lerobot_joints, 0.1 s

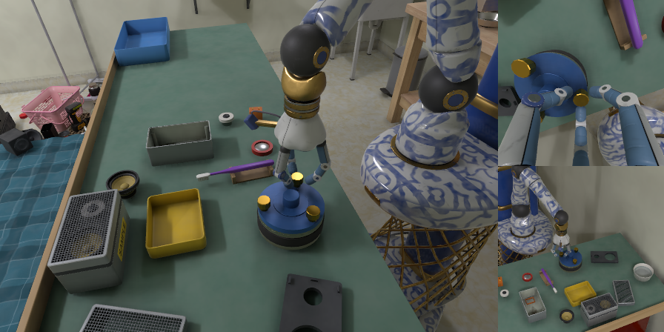R joints 27 14 38 114 -9 55 172, 444 45 970, 0 1 -100, -92 -39 -1, 30, tips 0 -23 147, 20 11 147, -20 12 147. Torso joints 496. Base. Camera 684 469 1413, -24 -72 -65, -94 35 -4
{"j1.pos": 27.4, "j2.pos": 13.7, "j3.pos": 37.9, "j4.pos": 114.3, "j5.pos": -9.2, "j6.pos": 55.0, "j7.pos": 171.8, "grip.pos": 21, "thumb_x.pos": 0.0, "thumb_y.pos": -23.1, "thumb_z.pos": 146.8, "index_x.pos": 20.2, "index_y.pos": 11.4, "index_z.pos": 146.5, "middle_x.pos": -20.4, "middle_y.pos": 11.5, "middle_z.pos": 146.5, "t1.pos": 496.2, "forward.pos": 0.0, "left.pos": 0.0, "turn_left.pos": 0.0}

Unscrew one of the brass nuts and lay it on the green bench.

{"j1.pos": 27.4, "j2.pos": 13.7, "j3.pos": 38.0, "j4.pos": 114.3, "j5.pos": -9.3, "j6.pos": 55.0, "j7.pos": 171.4, "grip.pos": 18, "thumb_x.pos": 0.0, "thumb_y.pos": -18.6, "thumb_z.pos": 146.8, "index_x.pos": 17.2, "index_y.pos": 9.9, "index_z.pos": 146.5, "middle_x.pos": -17.4, "middle_y.pos": 10.0, "middle_z.pos": 146.5, "t1.pos": 496.2, "forward.pos": -0.2, "left.pos": 0.0, "turn_left.pos": 0.0}
